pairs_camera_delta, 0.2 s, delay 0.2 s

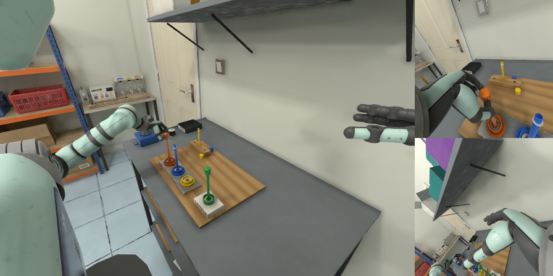R 189 -21 228, -74 -25 62, 67 -32 67, 81, tips 13 -10 103, 18 89 104, 3 90 105. L -181 -2 824, 55 74 38, -10 52 -85, 9, tips 14 -23 90, 16 -51 92, 5 -38 52. Base. Camera 548, -3 -88 -48

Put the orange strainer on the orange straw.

R: position x=+0 y=+0 z=+0 | L: position x=+0 y=+8 z=+4 rotation rx=+0.0 ry=-0.1 rz=+0.0 grip=-9 thumb thumb_x=-1 thumb_y=-2 thumb_z=-2 index index_x=+0 index_y=+7 index_z=-4 middle middle_x=+0 middle_y=+0 middle_z=+0 | base forward=+0 left=+0 turn_left=+0.0
